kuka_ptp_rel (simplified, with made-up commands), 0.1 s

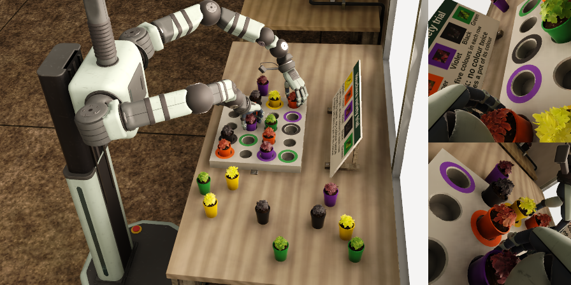R joints 97 -18 58 74 29 7 -53, 446 224 54, 1 0 -100, 51 86 0, 47, tips 13 10 105, 18 70 105, 3 70 105, -11 65 102. L joints 99 49 44 62 16 -34 -98, 593 370 58, 0 0 -100, -71 70 0, 48, tips 12 -10 105, 18 -70 105, 3 -69 106, -11 -65 102. Torso joints 743. Base. Camera 692 -1399 1370, -18 74 -65, 98 17 -8

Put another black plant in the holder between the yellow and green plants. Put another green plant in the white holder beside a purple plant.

R: PTP_REL {A1 1.56, A2 0.43, A3 0.91, A4 0.92, A5 0.77, A6 -0.63, A7 0.69}
R: GRIP(58.1)
L: PTP_REL {A1 2.07, A2 0.41, A3 -0.53, A4 1.43, A5 1.11, A6 0.14, A7 0.17}
L: GRIP(64.9)
L: SET_thumb({thumb_x 0.0, thumb_y 3.1, thumb_z 0.0})
L: SET_index({index_x 0.0, index_y -2.1, index_z 0.0})
L: SET_middle({middle_x 0.1, middle_y -2.0, middle_z 0.0})
L: SET_ring({ring_x 0.0, ring_y -3.8, ring_z 0.1})
